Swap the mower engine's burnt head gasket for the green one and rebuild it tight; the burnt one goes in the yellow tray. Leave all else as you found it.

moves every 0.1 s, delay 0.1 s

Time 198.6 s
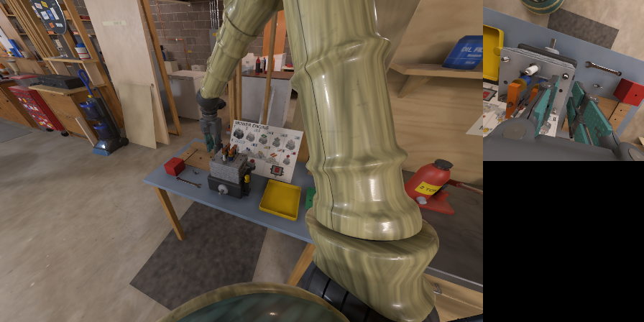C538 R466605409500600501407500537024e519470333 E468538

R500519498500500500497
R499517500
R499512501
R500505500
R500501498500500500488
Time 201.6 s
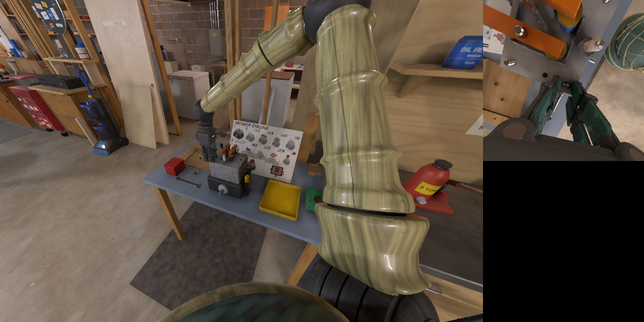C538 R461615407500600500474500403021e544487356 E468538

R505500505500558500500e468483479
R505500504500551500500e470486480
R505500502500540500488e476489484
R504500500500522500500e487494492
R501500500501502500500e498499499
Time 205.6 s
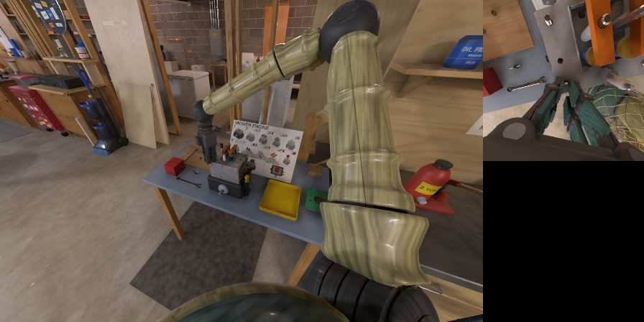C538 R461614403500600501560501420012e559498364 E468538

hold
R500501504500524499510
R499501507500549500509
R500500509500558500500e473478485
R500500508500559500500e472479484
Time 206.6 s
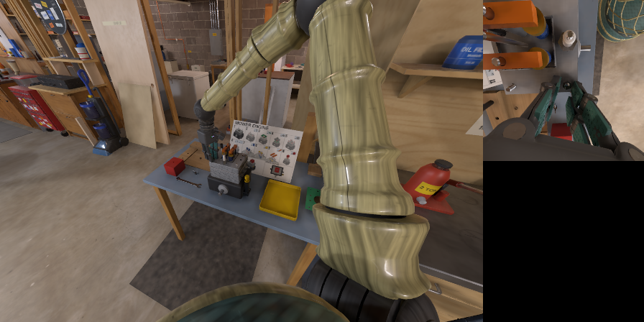C538 R462615409500600500426500433021e538483352 E468538

R505500502500540500488e480490485
R503500501500522500500e490496493
R501500500500503500500
R498499499500476500500
R495499497500452500500
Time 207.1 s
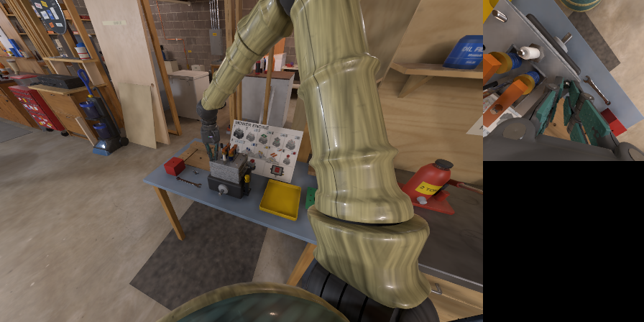C538 R464614410500600500401500484012e529478345 E468538

R494499495500442500496e533517522
R495500494500441500500e535520522
R497500493500440500500e535522522
R499500492499440500500e535523521
R501500492499440500500e534524520
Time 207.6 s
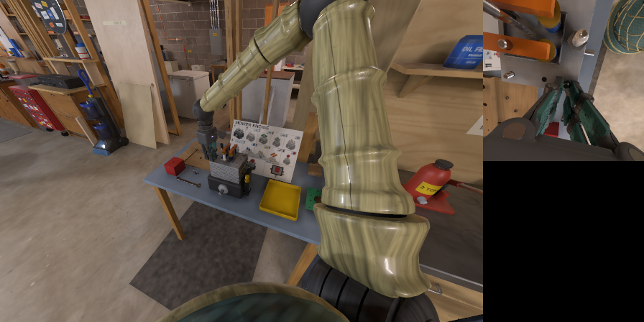C538 R461614408501600501451502413012e544486355 E468538

R502500492499441500500e532524518
R504500494499449500500e527522515
R504500496499463500510e520517510
R502500501499501500509e502502501
R499500505500538500500e483487492
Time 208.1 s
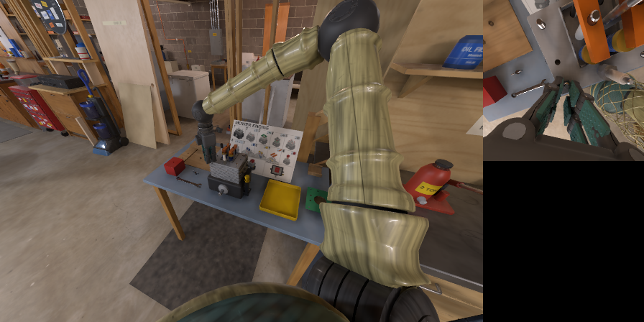C538 R461614404500600501549501413013e558497363 E468538

R497500507500555500500e473480487
R497500507500559500500e470478484
R501500508500559500500e470479482
R503500508500559500500e469480481
R504500506500558500500e469480480
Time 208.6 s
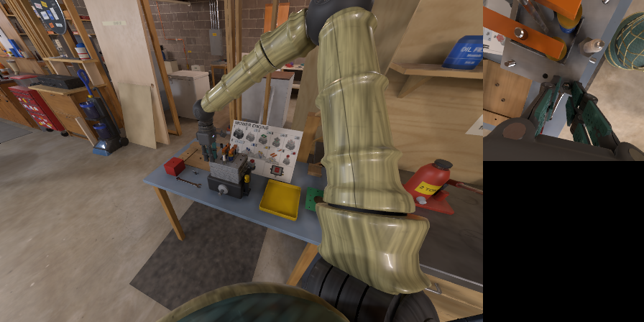C538 R461614407500600500463500407021e545487356 E468538

R505500505500557500500e468481480
R506499503501550500500e472485481
R505499502501540500488e477489484
R503499500500523500500
R500499500500502500500
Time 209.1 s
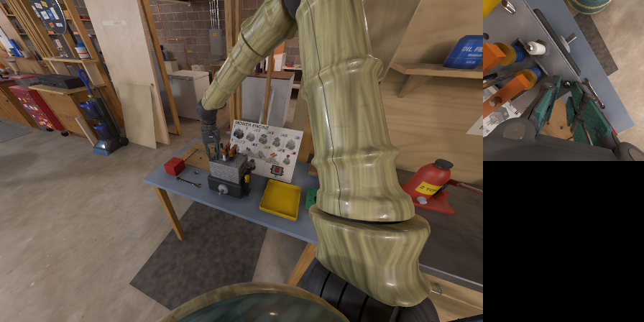C538 R464614410500600501402500480021e530479346 E468538

R497500499500475499500
R495501497500453499500
R494501495500444500500e533518522
R494500494500442500500e535520523
R497500494500441500500e534521521
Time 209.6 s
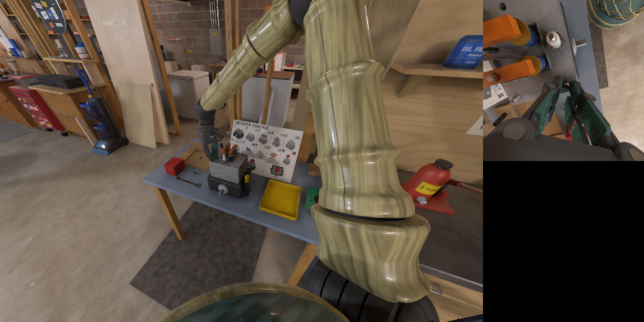C538 R462614409501600501426501433014e538483351 E468538

R498500493499442500500e533523520
R500500493499442500495
R501500493499442500500
R502500494499450500500
R503500496499464500509e521517511
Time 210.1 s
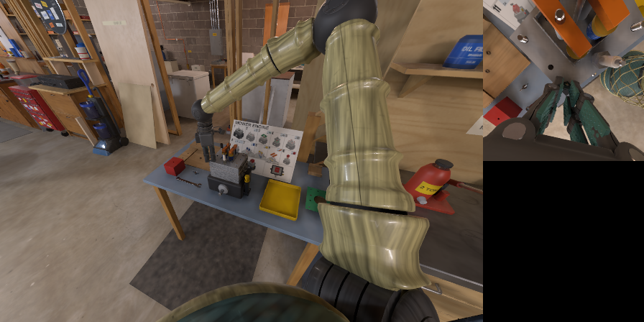C538 R461614405501600501528501404012e554494361 E468538

R501500501499501501500
R498500505500539501500
R497500506500556500500e473479486
R497500506500560500500e472479485
R501500508500560500500e471479483
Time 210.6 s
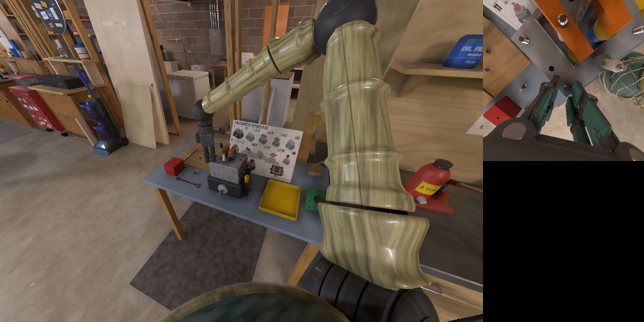C538 R461614405500600501519501402022e552492360 E468538

R504500508500559500500e469479481
R504499506500558500500e469480480
R505499504500557500500e469481479
R506499503500550500500e472484481
R505499502500540500488e477488484
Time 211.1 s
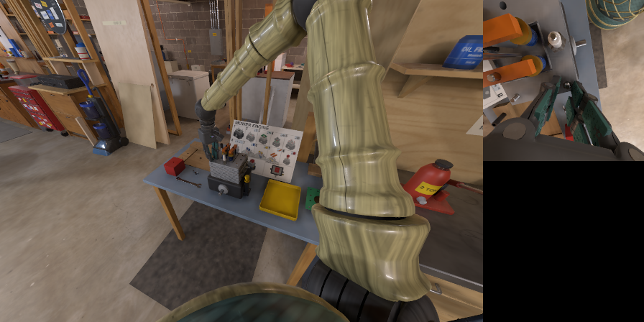C538 R463614409500600500413500450022e536481350 E468538

R503500501500523500500e486494491
hold
hold
hold
R501500500500499499496
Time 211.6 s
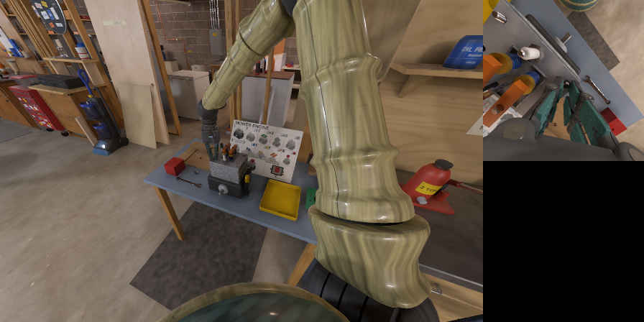C538 R464614410500600500401500486012e530478346 E468538

hold
hold
R497500498501474500500
R494500497501450500500e529514519
R494500495499442500500e536519524
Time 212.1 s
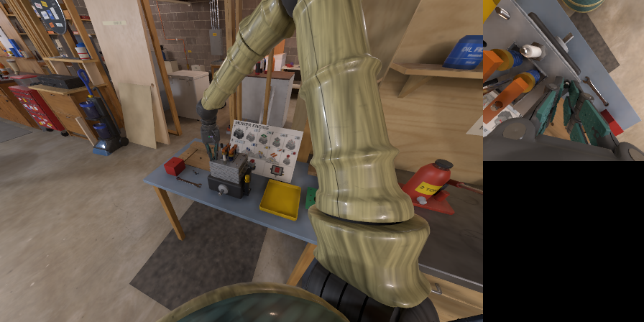C538 R464614410500600500402500481012e531479347 E468538

R495500494499440500500e536522524
R497500492499440500500e535523522
R498500492499440500500e534524521
R501500492499440500500e533524520
R502500492499441500500e532524518
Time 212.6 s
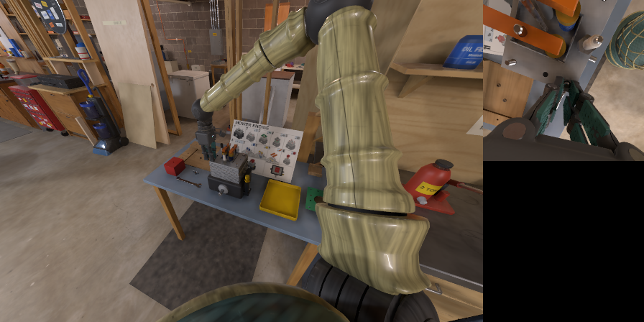C538 R460614406501600501483502402012e548489358 E468538

R504500493499448500500
R504501496499462500510
R502501501499501500509
R498500505500539500500e484488492
R496500507500555500500
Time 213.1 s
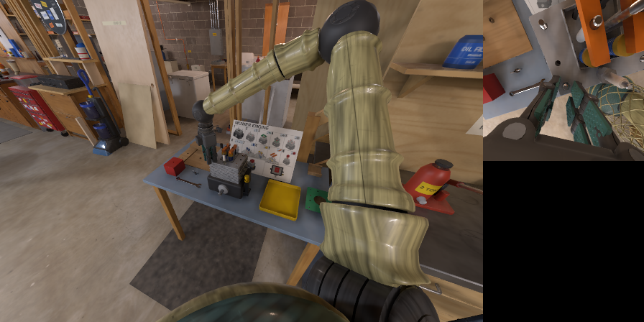C538 R461614404500600501553501415023e557497363 E468538

R498500507500558500500
R501499508500559500500e471478483
R503499507500559500500e471480482
R504499506500558500500e470480480
R505499505501557500500e469481480
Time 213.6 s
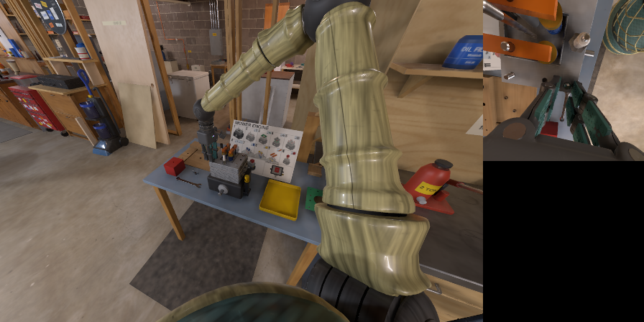C538 R461614408500600500443500418021e543486355 E468538

R506499503501550500500
R505499502500540500488
R503500501500522500500
R500500500500502500500
R497500498500476499500
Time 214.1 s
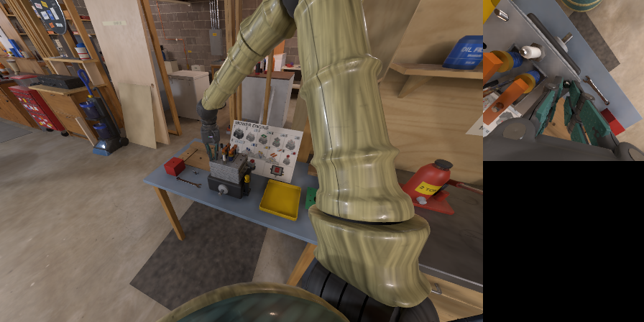C538 R464614410500600501401500485013e530479346 E468538

R495500497500454499500e527514518
R494500495500443500496
R495500493499440500500
R497500492499440500500
R499500492499441500500e535524521
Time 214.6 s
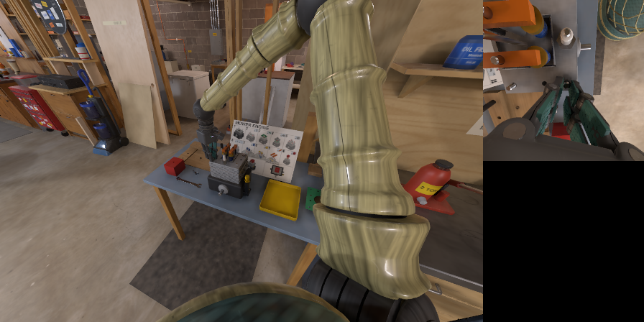C538 R461614408501600501442501419012e542485354 E468538

R501501492499441500500e535526521
R502501492499442500500e531525518
R504501493499448500500e527522514
R504501496499462500510e520517510
R502501501499501500509e501502501
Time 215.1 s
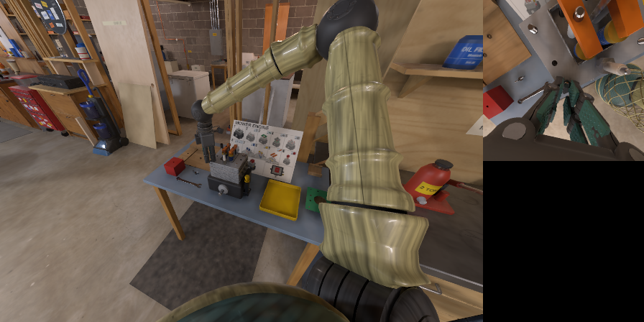C538 R460614404500600501543501410012e558497363 E468538

R498500505500539500500e483487492
R496500507500555500500
R498499507500558500500
R501499508500559500500e471478483
R503499507500559500500e471479482
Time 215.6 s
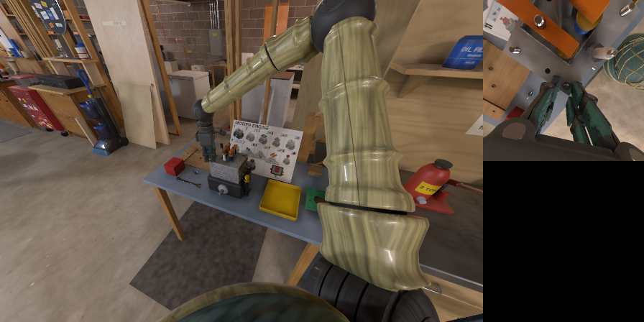C538 R461614407500600501485501401021e550491359 E468538

R505499506500559500500e470480480
R505499505501557500500e470481480
R505499503501550500500
R505499501500540500488
R503500500500522500500
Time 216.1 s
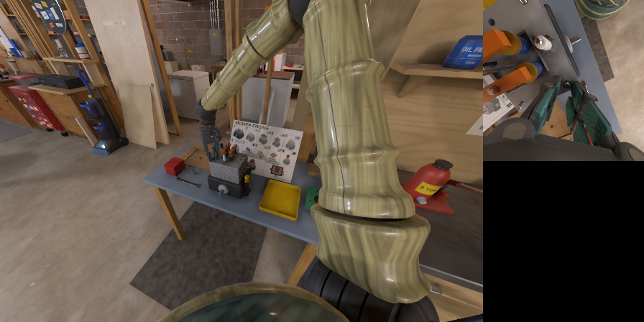C538 R463614410500600501406500466021e534480349 E468538

R501500500500503500500
R497500499500476499500
R495500497500453499500e527515518
R494500496500443500496e535520523
R495500494499441500500e534521522
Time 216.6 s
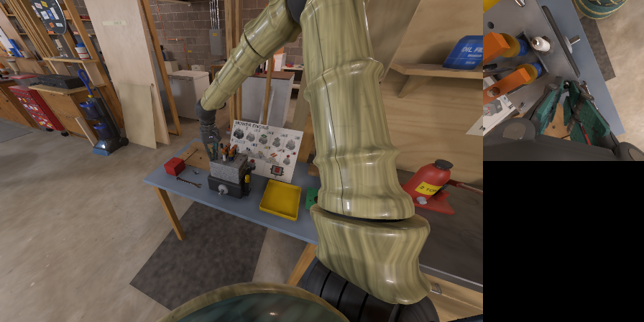C538 R463614409501600501413501451012e536481350 E468538

R497500493499441500500e533522521
R498500492499441500500e533523520
R500500492499441500500
R502500492499442500500
R503500494499449500500
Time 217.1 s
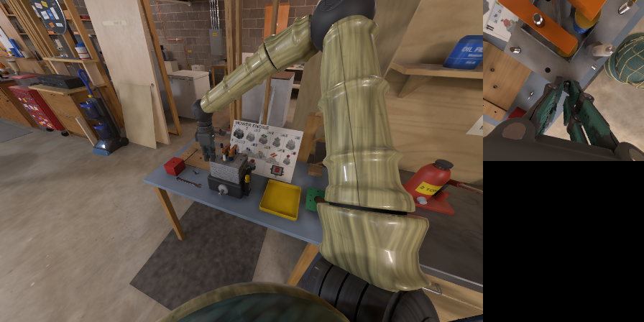C538 R460614405501600502505502400012e552493360 E468538

R504501495499459500500e522520512
R503501498499476500500
hold
hold
hold
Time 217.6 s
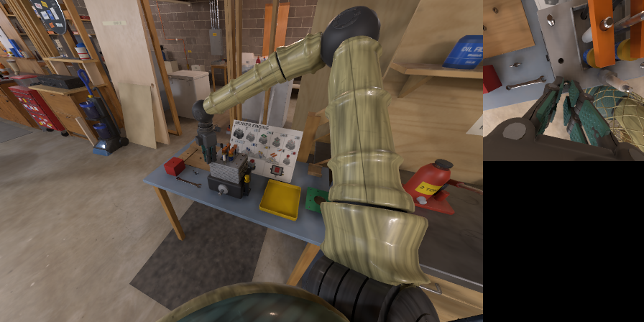C538 R461614403500600501561501421012e561500365 E468538

R500500504500525500510
R499499507500550500509
R498499508500558499500e474478486
R498498507501559499500e473479485
R501499507501558500500
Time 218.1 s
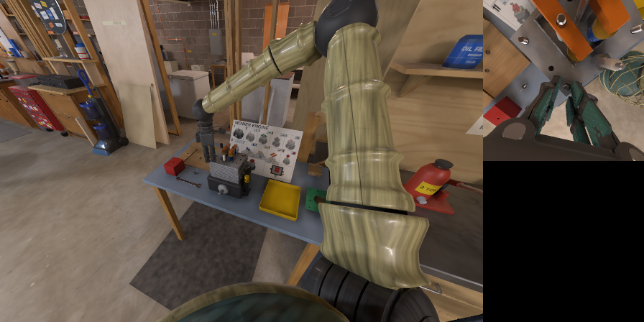C538 R461614406500600500507500400021e553493361 E468538

R503499507500559500500
R504499506500559500500
R505499505501557500500e471481480
R506499503501550500500
R506499502500540500488
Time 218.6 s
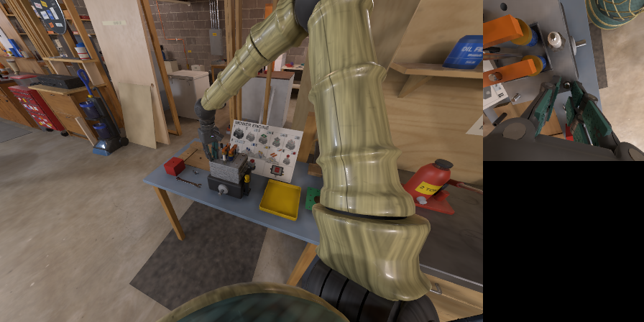C538 R462614409500600500419501441021e537482351 E468538

R503500501500523500500
R499500500500503500500
R498500498500476500500
R495499497500455500500e526514518
R495499495500446499496e532518521
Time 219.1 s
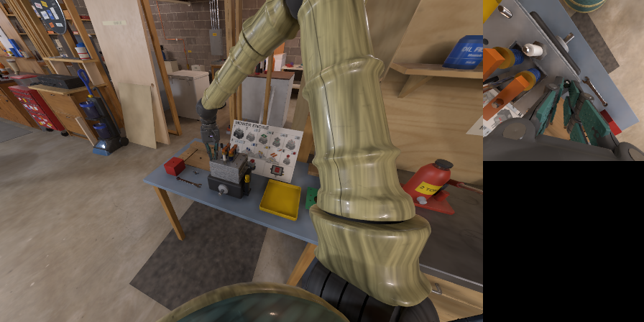C538 R463614410500600501404500471012e534480348 E468538

R496499494500444500500
R497499493499443500500
R499499492499443500500
R501499492499444500500e531523518
R502498492499444499500e530524518
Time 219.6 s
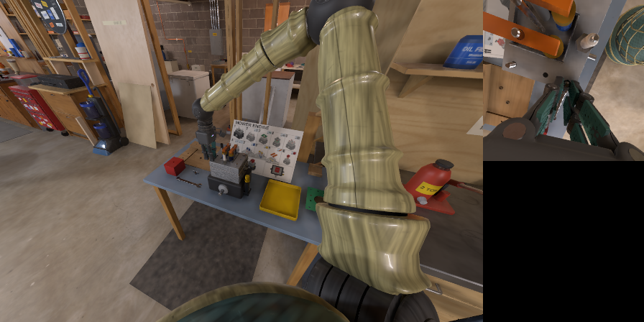C538 R460613407500600502477502403012e549489358 E468538

R504498493499443499500e528524516
R505498494499446500500e526522513
R505498496500458500500e520517510
R505498498500471499500e513511506
R503498500500485499500
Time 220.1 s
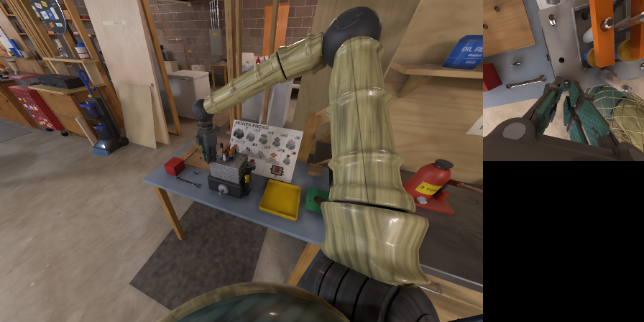C538 R461613403500600501567501426012e563501365 E468538

hold
hold
R500500504501523499510
R498501507501547499509
R497501507500557500500e476479488
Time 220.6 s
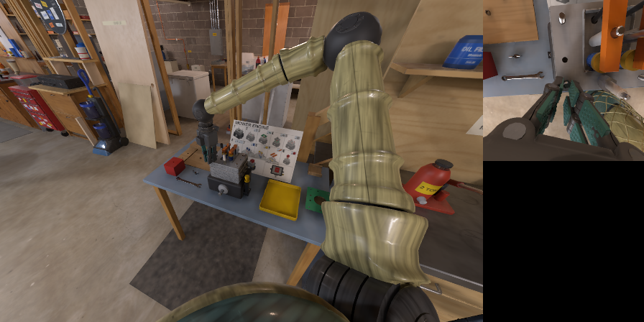C538 R461613403500600500573501432012e562501365 E468538

R497499507500558500500e476480487
R500499507500558500500e473479485
R501499508501559500500e472478483
R502499507501559500500e471479482
R504499506500557500500e470480481
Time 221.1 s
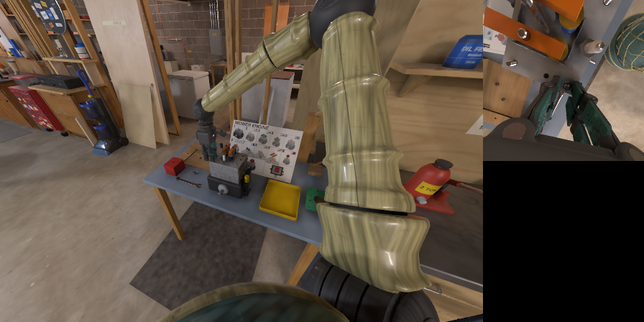C538 R461614407500600500474500403021e548489357 E468538

R505499504500551500500e473483482
R504499503500542500488e477486485
R502499501500524500500e486492491
R501500500500504499500
R498500498500478499500
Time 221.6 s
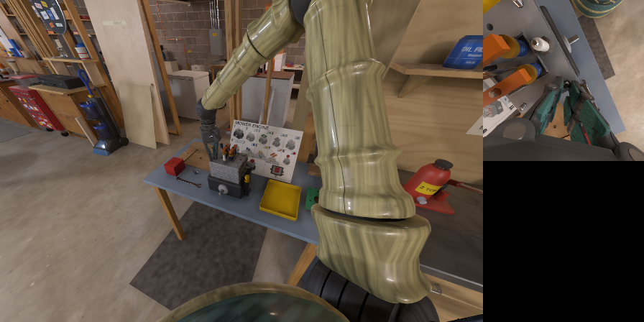C538 R463614410500600501406500465013e536481349 E468538

R496500496500455500500e525515517
R496499494500443500496e533520521
R497499493500440500500e533522521
R498499492499440500500e531523520
R500500492500440499500e529524518
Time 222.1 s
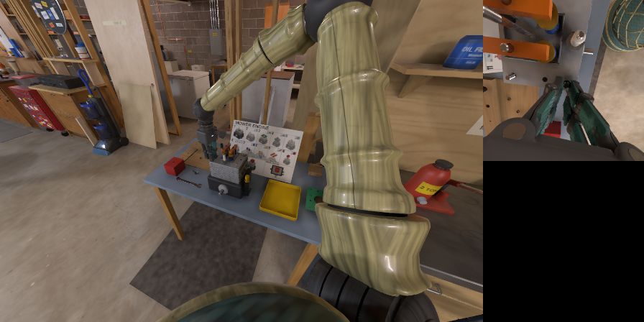C538 R461613408500600501458501409012e547488357 E468538

R502500492500441500500
R504499492500441500500
R505499494500448499500e523521512
R505500496500457499500
R503500498499474500500
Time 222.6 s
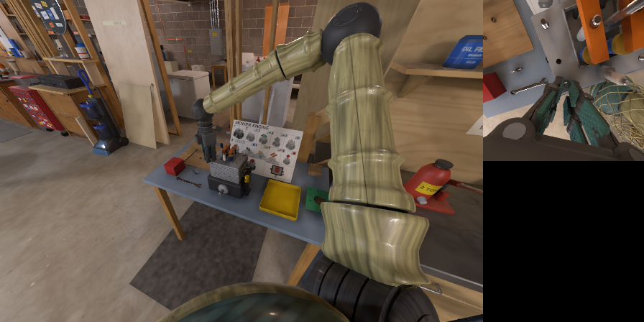C538 R461613404500600501553501415012e561500365 E468538

hold
R501500500500498499500
hold
R501498500
R501489500
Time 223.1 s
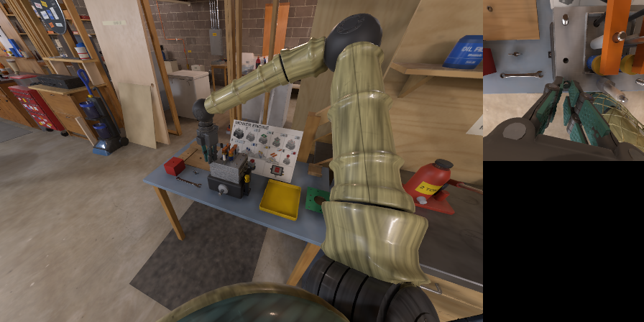C538 R462613403500600501577500436012e564503366 E468538

R501478500
R500472500
R498473501500501500500
R492487512500507500500e493498500
R484502525500514500500e478504507
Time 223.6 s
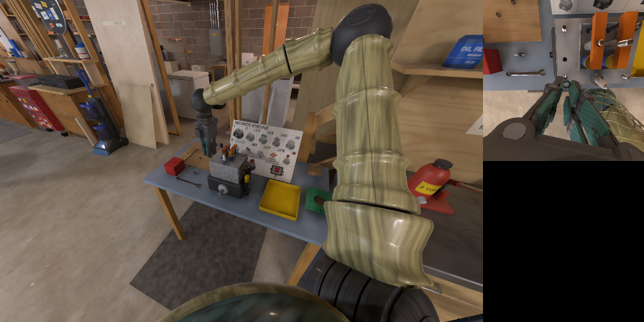C538 R462602403500600501576500435012e566499363 E468538

R476520534500519500500e464510513
R473532538501522500500e457515516
R473536539501523500500e455520517
R473537540501524500500e455523516
R473538540502524501500
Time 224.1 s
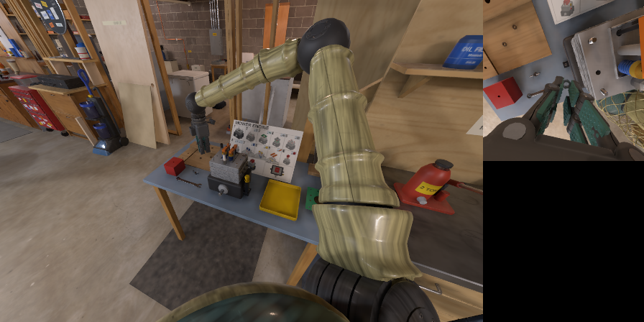C538 R450613421501600500549499413012e547506370 E468538

R473539540502523501500
R473538540501523500500
R473538540501523500500
R473538540502523500500e457543510
R473538540502524501500e458549509
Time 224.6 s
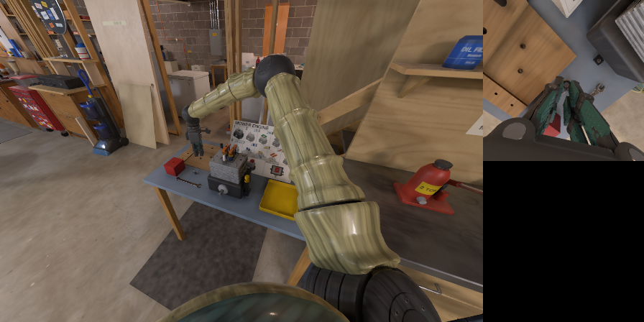C538 R435634443501600499506499400012e521524378 E468538

R474538540502524501500e455553506
R474538538502522500500e457560503
R480537527502516500500e466553501
R490535515502509500500
R497521507
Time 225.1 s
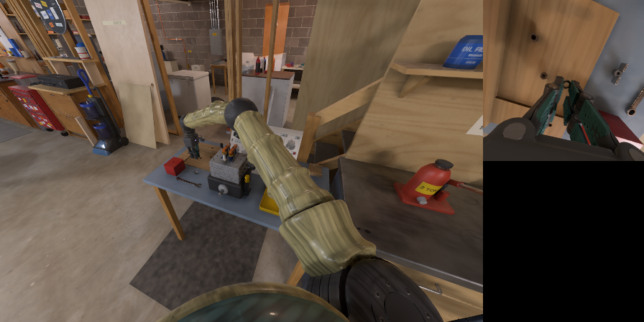C538 R422653461501600499469500405012e498554380 E468538

R499507501501501501500
hold
hold
hold
R500502500
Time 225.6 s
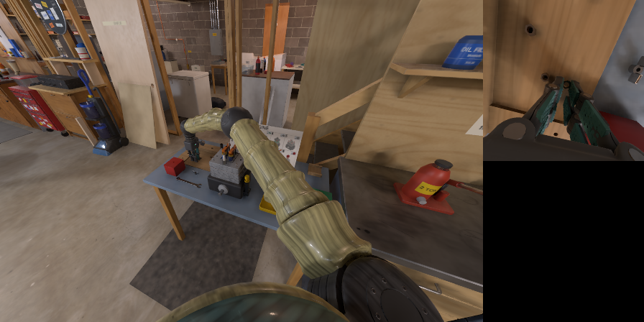C538 R420661464500600501463501407012e496559381 E468538

R500503500
R500504500
R500504500
R500504499
R500499500
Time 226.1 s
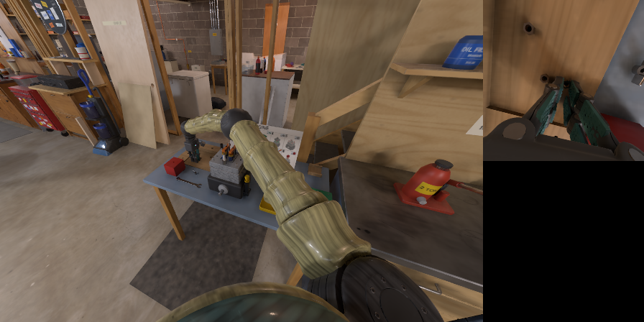C538 R420662464500600501463501407012e495560381 E468538

hold
R500500500
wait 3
R500500500500500500510
R500500500500500500509
hold
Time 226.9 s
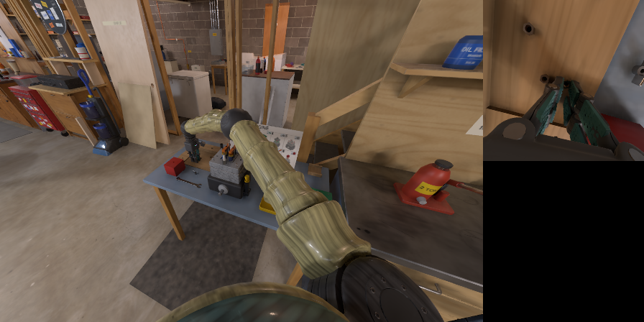C538 R420662464500600501463501407013e495560381 E468538

R499500499
hold
hold
hold
R504481497500501500503
R511462493500502500500
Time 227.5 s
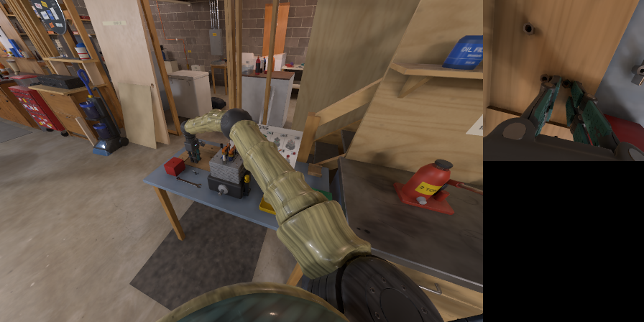C538 R421662464500600501463501407021e495560380 E468538

R522453486500504500500
R532456479500506500500
R535458477499507500500
R536458477499507500500e542449492
R536458477499506499500e542453489
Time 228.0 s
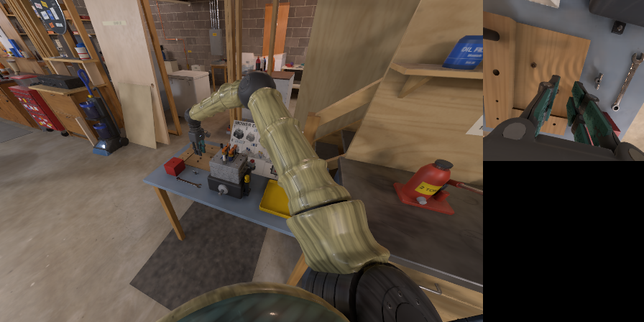C538 R435638455500600501454501411024e511532379 E468538

R537458477499506499500
R536458477499507500500
R535459477499507500500
R536458477499507499500
R536458477499507499500e538466479
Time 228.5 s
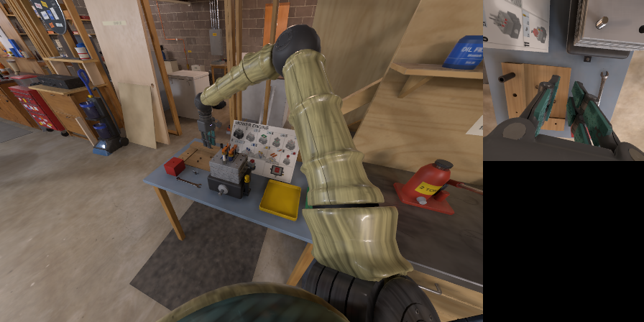C538 R455616443500600502444501417024e533507370 E468538

R536458477499507500500e540470478
R537459477499507500500e539471475
R538462475499506499500e538472474
R540466474499507499500e539475473
R543475472499508499500e541478472
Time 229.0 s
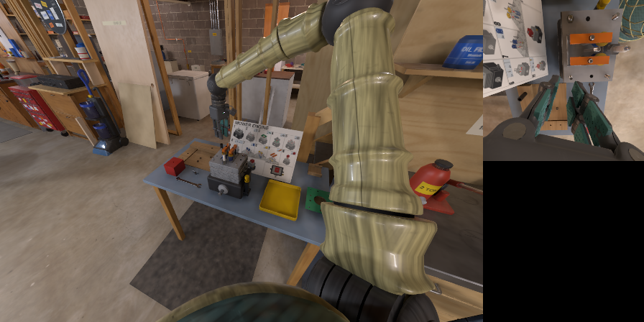C538 R473596431500600502435501424024e555489357 E468538

R547486470499509499500
R549498469499510500500
R547508471499509500500
R535522478499506499500e524499488
R520534487499504499500e510506502
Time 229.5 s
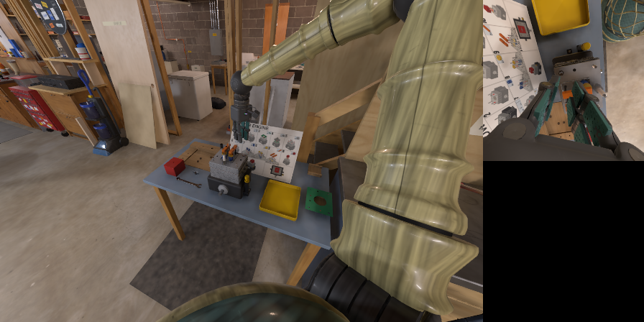C538 R500592414499600501422500437024e578480341 E468538

R508537495e499508509
R503533499e493508512
R501529499e492508513
R500528499500500499497e492508513
R500521499
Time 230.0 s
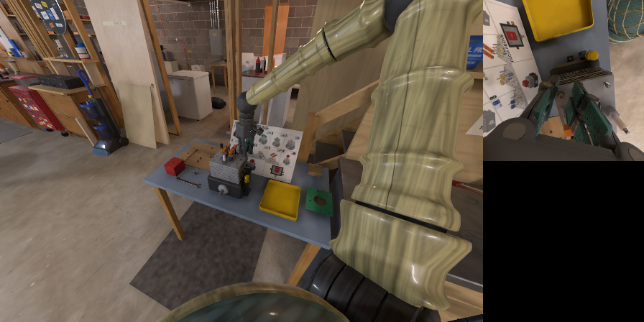C538 R504610412500600500421500439024e579483345 E468538

R499512500
R500504499
R500502499501500500488
R500502500500500500500
hold
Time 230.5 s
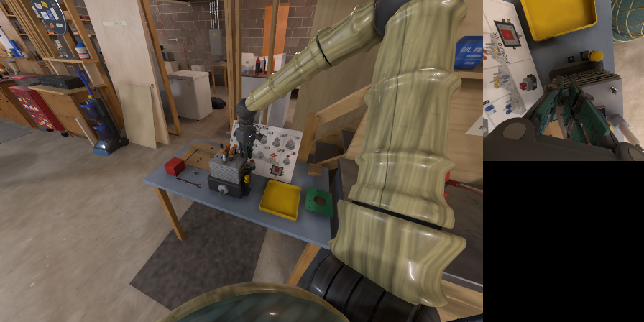C538 R504615412501600501421501439012e576485348 E468538

hold
R499501500500500500496
hold
hold
R501502503500476500500
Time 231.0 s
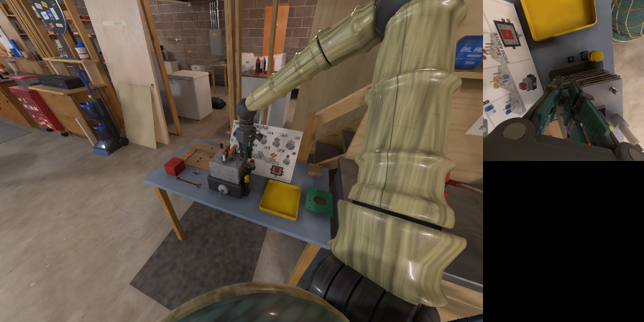C538 R504614412500600501421501439012e577485348 E468538

R503502506500453500500e532527513
R503502507500444500500e536532514
R502502508500444500500e530532514
R499502508500444500500e524530513
R498502507500445500500e519528512
